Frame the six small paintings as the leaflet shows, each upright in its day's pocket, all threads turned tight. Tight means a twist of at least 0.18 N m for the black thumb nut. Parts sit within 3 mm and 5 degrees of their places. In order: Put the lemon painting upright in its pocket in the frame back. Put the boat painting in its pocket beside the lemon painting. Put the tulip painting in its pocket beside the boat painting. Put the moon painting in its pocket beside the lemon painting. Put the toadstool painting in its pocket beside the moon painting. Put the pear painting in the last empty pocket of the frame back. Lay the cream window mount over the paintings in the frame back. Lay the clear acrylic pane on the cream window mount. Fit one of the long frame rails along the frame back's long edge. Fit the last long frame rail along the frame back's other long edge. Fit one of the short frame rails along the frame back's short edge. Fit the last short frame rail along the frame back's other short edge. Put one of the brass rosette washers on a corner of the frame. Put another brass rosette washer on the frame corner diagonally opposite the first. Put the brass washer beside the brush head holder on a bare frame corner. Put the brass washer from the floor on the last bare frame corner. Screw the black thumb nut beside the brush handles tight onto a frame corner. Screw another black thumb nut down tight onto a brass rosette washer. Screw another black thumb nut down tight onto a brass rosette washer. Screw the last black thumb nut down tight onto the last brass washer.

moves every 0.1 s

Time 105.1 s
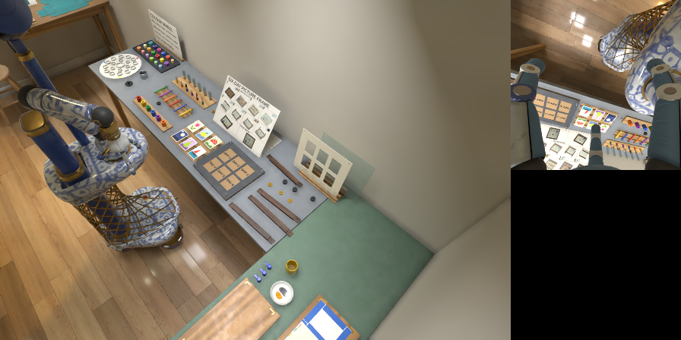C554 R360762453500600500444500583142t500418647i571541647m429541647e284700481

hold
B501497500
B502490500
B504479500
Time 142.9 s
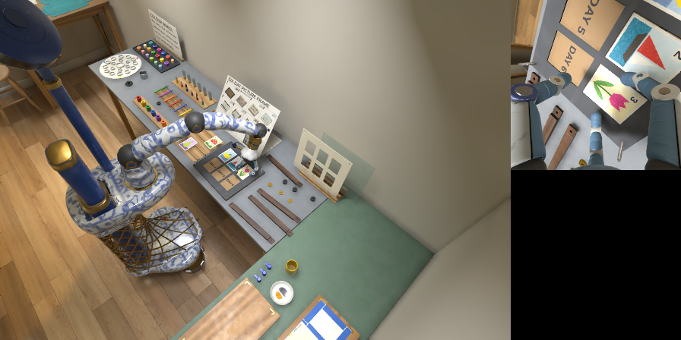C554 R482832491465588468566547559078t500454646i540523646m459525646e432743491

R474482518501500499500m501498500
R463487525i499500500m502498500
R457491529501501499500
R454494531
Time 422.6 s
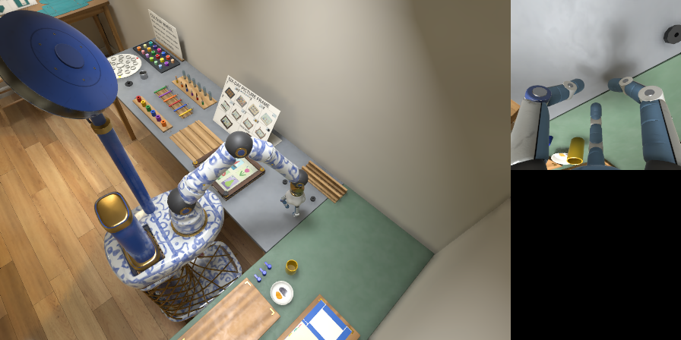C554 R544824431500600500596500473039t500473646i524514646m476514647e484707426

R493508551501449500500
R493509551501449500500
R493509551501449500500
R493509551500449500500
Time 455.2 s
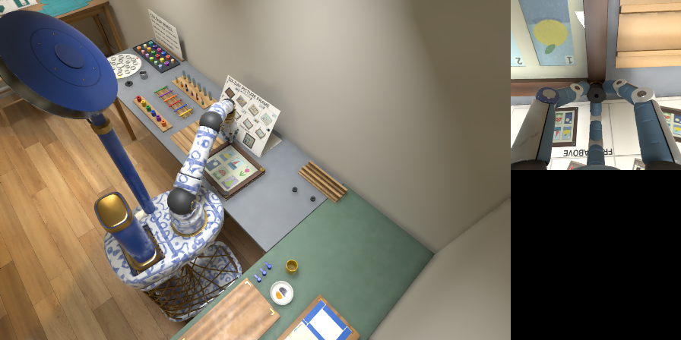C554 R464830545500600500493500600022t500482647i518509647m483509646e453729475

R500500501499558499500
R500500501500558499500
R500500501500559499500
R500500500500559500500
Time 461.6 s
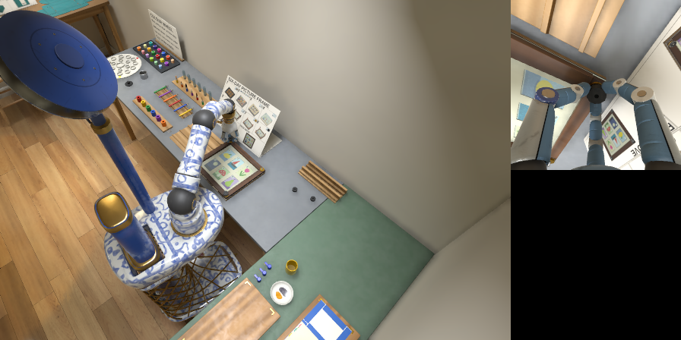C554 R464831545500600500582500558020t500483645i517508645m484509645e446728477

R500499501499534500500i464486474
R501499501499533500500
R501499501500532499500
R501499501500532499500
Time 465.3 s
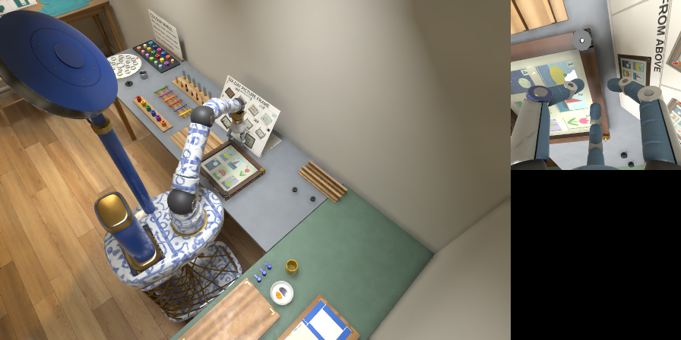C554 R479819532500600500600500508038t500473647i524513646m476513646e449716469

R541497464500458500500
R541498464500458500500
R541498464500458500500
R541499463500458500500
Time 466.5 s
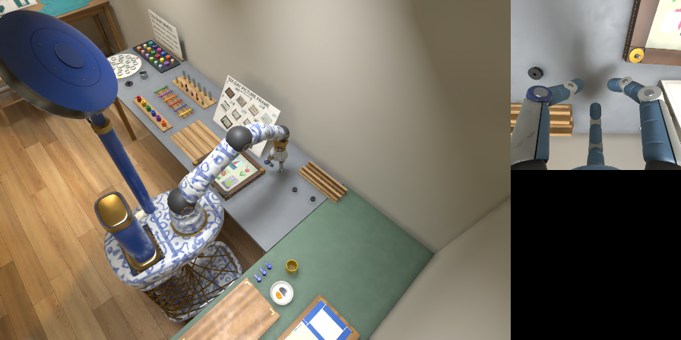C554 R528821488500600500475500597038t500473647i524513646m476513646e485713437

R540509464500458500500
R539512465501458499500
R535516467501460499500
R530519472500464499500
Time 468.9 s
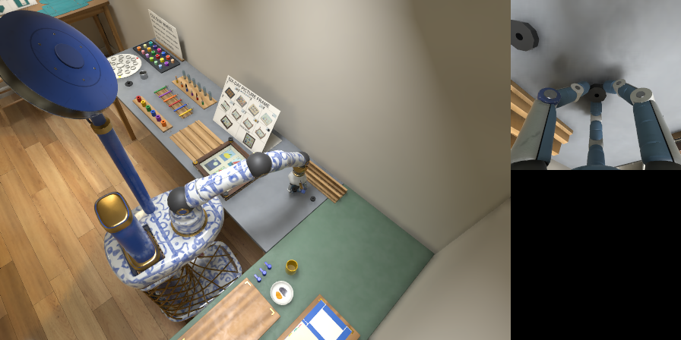C554 R551840465500600500405500532024t500481648i518510648m482511648e502731422

Rt500506496i491495494m509494494
hold
Rm508495496
Ri492496496
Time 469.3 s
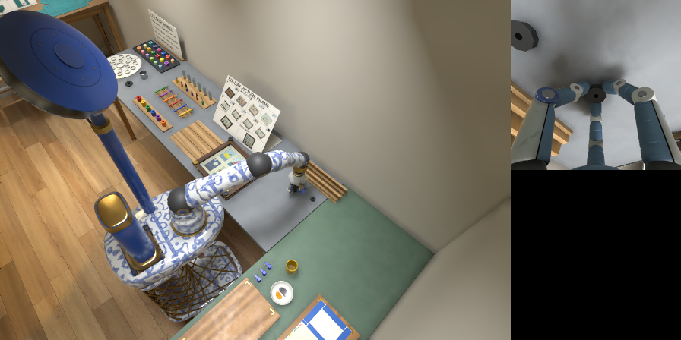C554 R551840465500600500405500532022t500481646i517509646m483510646e502731422

hold
R500498500
R500489500
R499479500
R495469503
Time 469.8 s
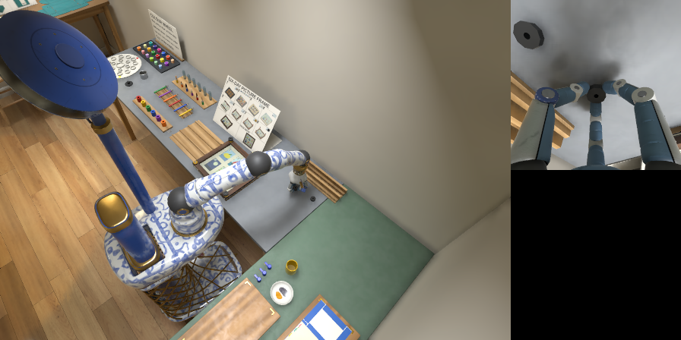C554 R551836465500600500405500532023t500481646i517509646m483510646e501728421

R489464507
R478467515500500500500
R468474522
R461483527500500500500
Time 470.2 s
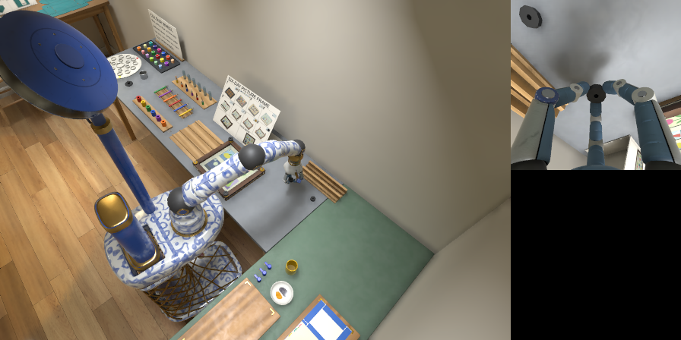C554 R545824470500600500405500532023t500481646i517509646m483510646e494717422

R458490529
R456495530
R456498530
R457499529
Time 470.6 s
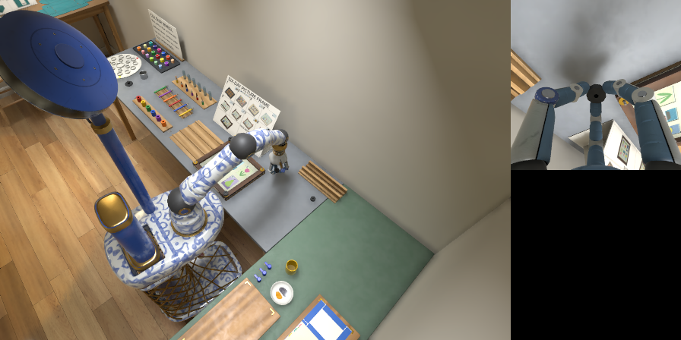C554 R527820482501600500405501532023t500481646i517509646m483510646e487710429

R460500527
R467499523
R475499517
R485501509
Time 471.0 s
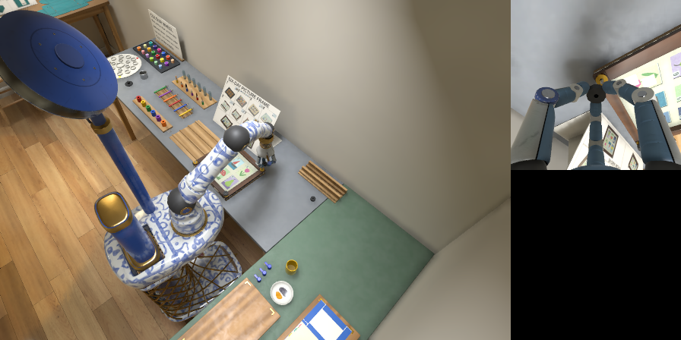C554 R511820493501600500405501532023t500481646i517509646m483510646e482708435

R494503504
hold
hold
hold
R500500500
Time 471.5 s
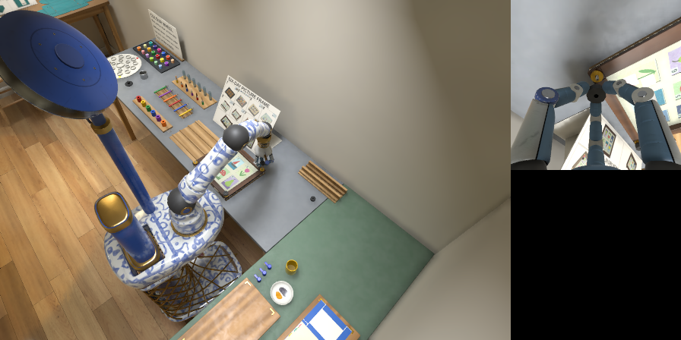C554 R509821494500600500405500532023t500481646i517509646m483510646e481709436

R500502500
R500504499
R500506498
R499506498
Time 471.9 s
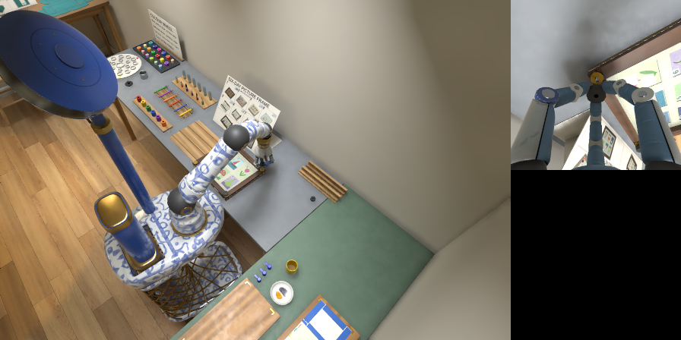C554 R509822494500600500405500532023t500481646i517509646m483510646e482709436

R499506499
R499505499
R500505499
R500505499
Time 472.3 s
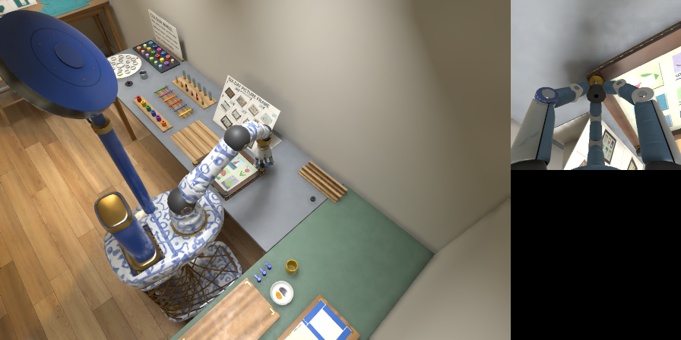C554 R509825493500600500405500532023t500481646i517509646m483510646e482710437

R500506500
R500506500
R500505500
R500505499
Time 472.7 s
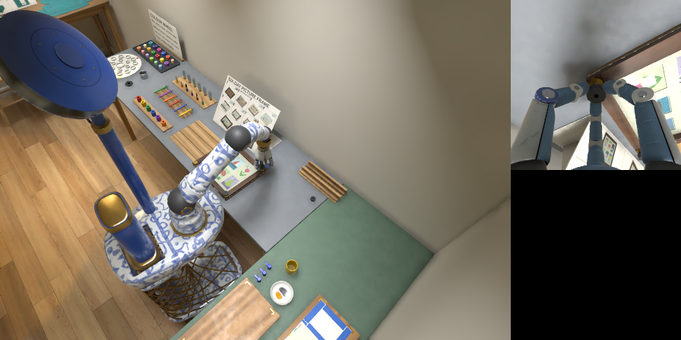C554 R509827493500600500405500532023t500481646i517509646m483510646e483711438

R500506499
R500506499
R500505500
R500505500
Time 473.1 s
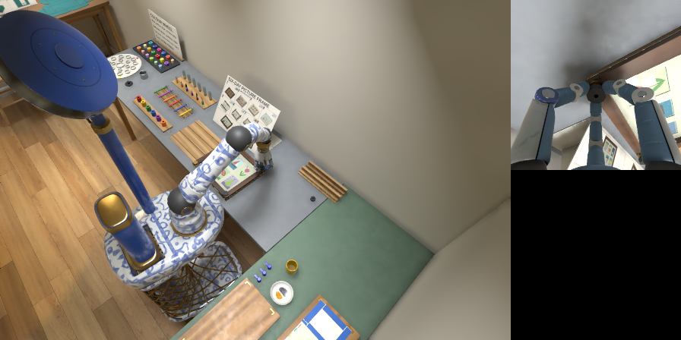C554 R509829493500600500405500532022t500481646i517509646m482510646e484713438

R501504500t500505498i495497498m507495497
R500500500t500506497i493497497m507494496
Ri493496497m508494496
hold
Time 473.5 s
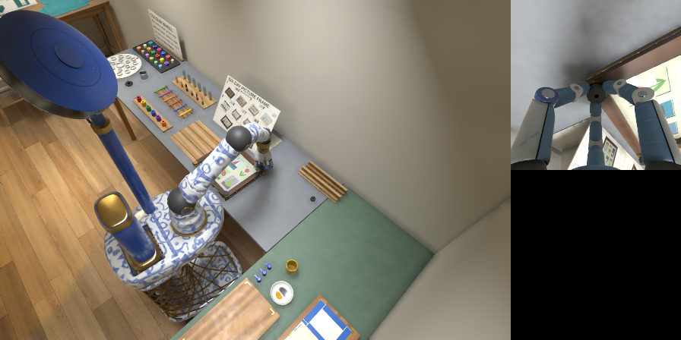C554 R509830493500600500405500532022t500482646i517509646m482510646e484713438

hold
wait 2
R500500500500514500500
R500501500499530500500t500505498i494497498m507495497
R500501500499545500500t500503499i495499499m505496498
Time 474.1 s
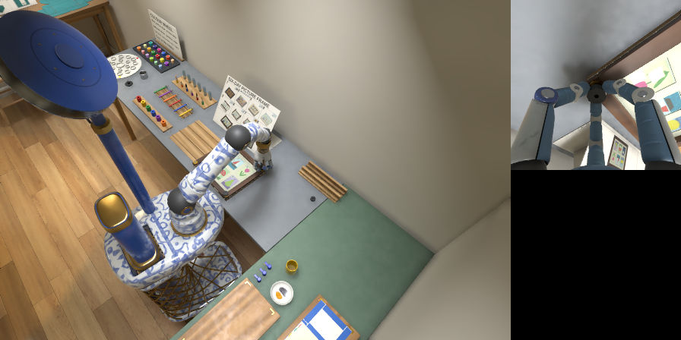C554 R509830493500600500414500550022t500482646i518509646m483510646e482712440

R500501500499554500500i494499498m505495497
R500501500500558500500t500505498i493498497m506495497
R500501500500559500500i492497497m507494497
R501501500500560500500t500506497m507494496
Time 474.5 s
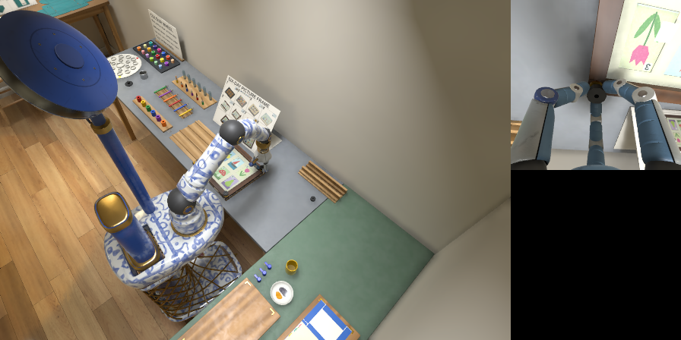C554 R509830493500600500466500594023t500481646i518509646m483510646e477710445

R501501500499560500500i491498497
R501501500499559500500
R500501500500559500500t500506498m506494497
R501500500500559500500
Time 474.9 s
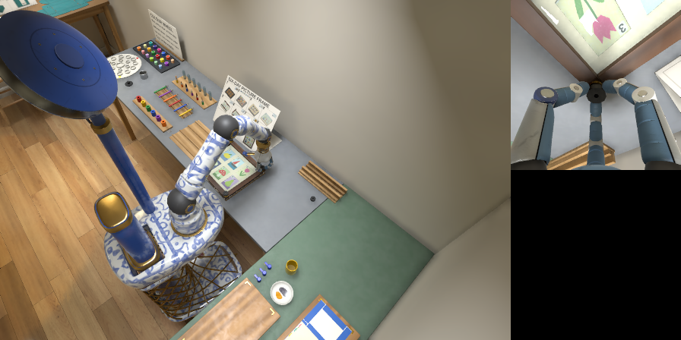C554 R509830493500600500558500582022t500481646i518509646m483510645e471710451

R501501500499559500500
R501501500499559500500
R501501500500560500500
R501501500500560500500
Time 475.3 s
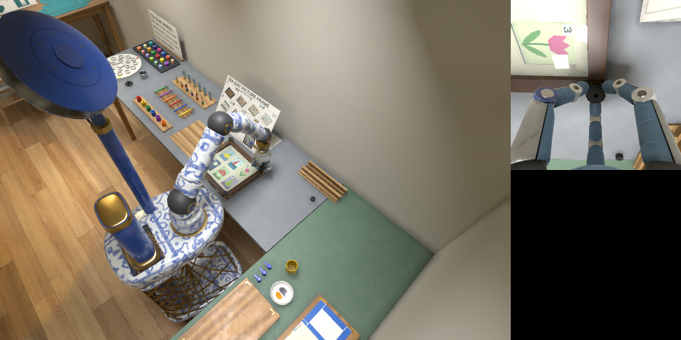C554 R509830493500600500599500510022t500481646i517508646m483509645e465710456

R501501500499559500500
R501501499499559500500
R501501499499559499500
R501501499499560499500
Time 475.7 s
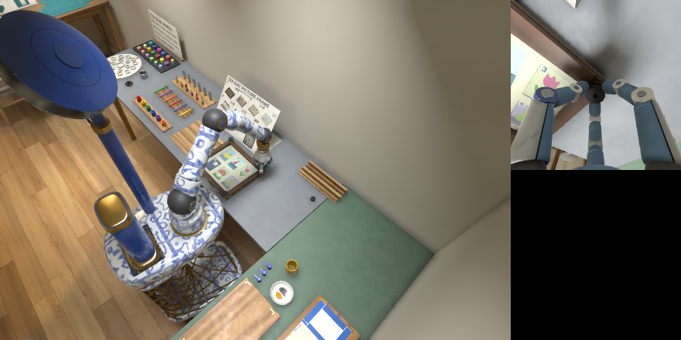C554 R509830493500600500580500440023t500480646i517508646m482509646e459712461

R501501500500559500500
R501501499500559500500
R501501499499559500500t500508497i494498498m509496497
R500501500499560500500
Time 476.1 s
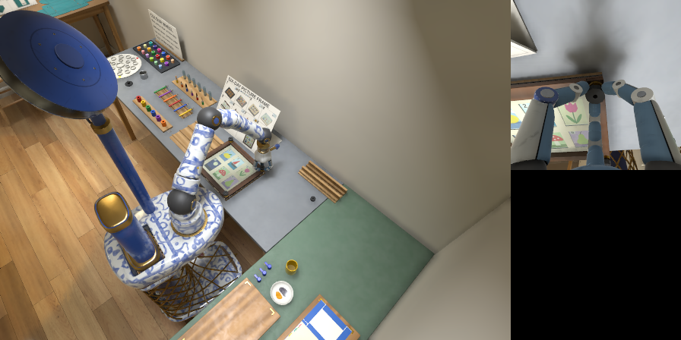C554 R509830493500600500496500400023t500481646i516509646m481509646e453715467

R500501499499558500500
R501501499499550500500
R500501499499538500500t500505498i495498498m507496497
R500501499500521499500t500501499i498499499m502498499
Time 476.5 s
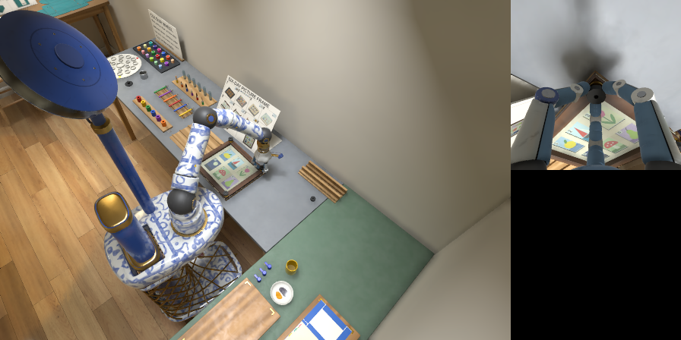C554 R509830493500600500432500427023t500482646i516510646m482510646e449718471

R500501499500505500500t500499500i501500500m499500500
R501501499500486500500t500498500i501501500
R501501500500471500500t500498500i502501500m498501500
R500500500500456500500t500498500i502501500
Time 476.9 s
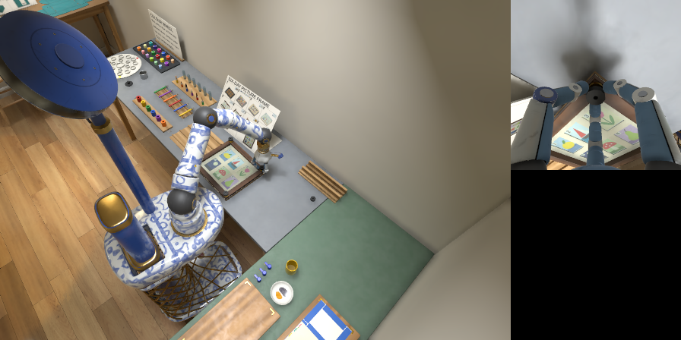C554 R509830493500600500442500418026t500479646i518510646m480510647e450718470

R500499500500445500500t500498500i502501500m498502500
R500500499500439500500t500498500i502501500m499501500
R500500500501438500500t500498500i502501500m500501500
R500500500501438500500
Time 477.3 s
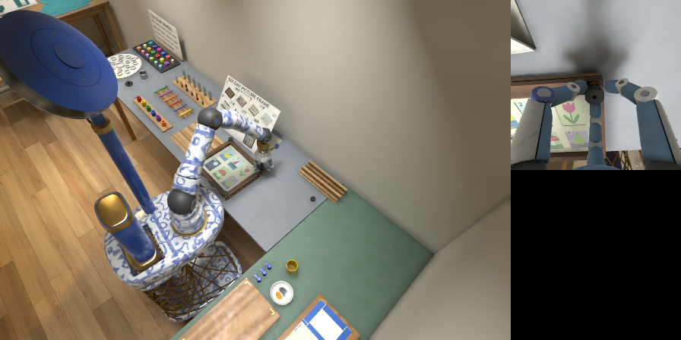C554 R509830493500600500511500401030t500477646i520511646m478512647e455714465

R500499500501438500500t500499500
R500499499500439500500i501501500
R500499500500439500500
R500500500500438500500
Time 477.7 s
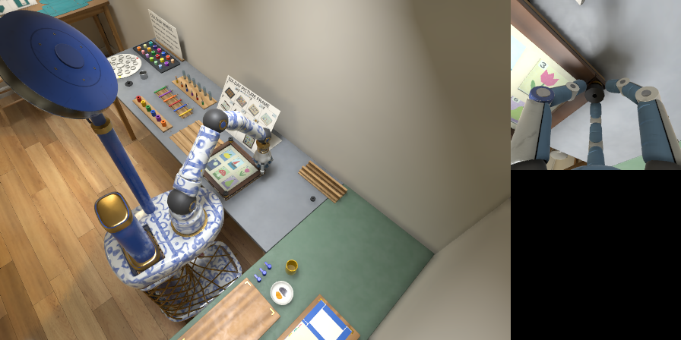C554 R509830493501600500584499446032t500476646i521512646m479512647e461711459

R500500500500438501500e513497488
R500500500500439501500
R500499500501439500500
R500499499501439500500
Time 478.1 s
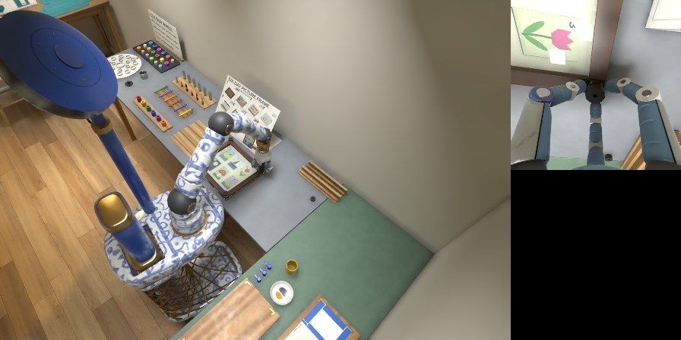C554 R509830493500600500590500543033t500476646i521512646m479512647e467710454

R500500499500438500500
R500500500500438500500
R500500500500439501500
R500500500500439501500
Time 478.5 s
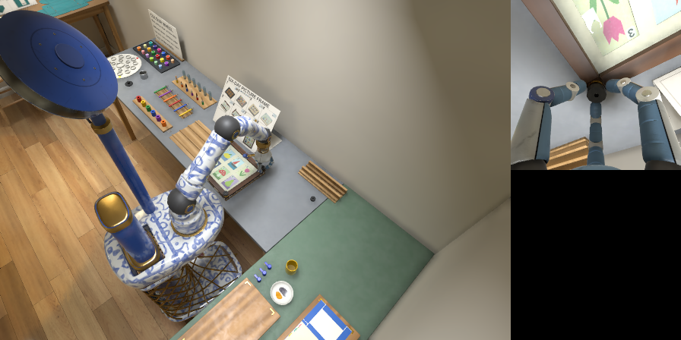C554 R509830493500600500523500597033t500476646i521512646m479512647e474710448

R500500500501439500500
R500499500501438500500
R500499499501438500500
R500500500500438500500
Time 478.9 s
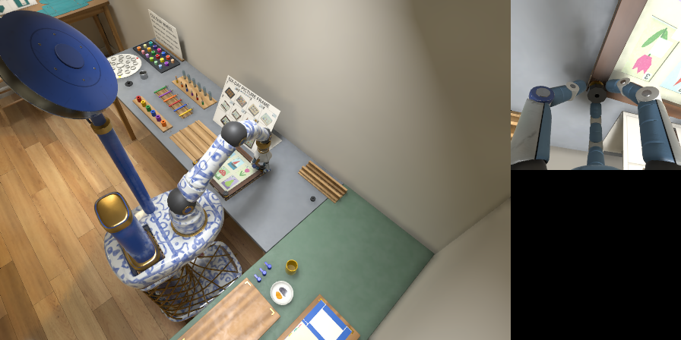C554 R509830493500600500439500579033t500476646i521512646m479512647e480711442

R499500500500439500500
R500500500501439500500
R500500500501440500500t500502500i498499500m503499500
R500500500500448500500t500508500i493496500m507496500
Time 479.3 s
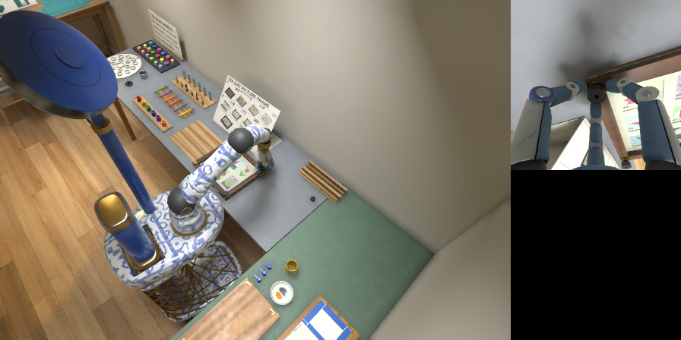C554 R509830493500600500400500503032t500476646i521512646m479512647e486714436

R500499500500460500500t500504500i497498500m503499500
R500500499500477500500t500503499i495497498m505497498
R500500499t500504497i493496496m509495495
Rt500502498i496497497m507497496
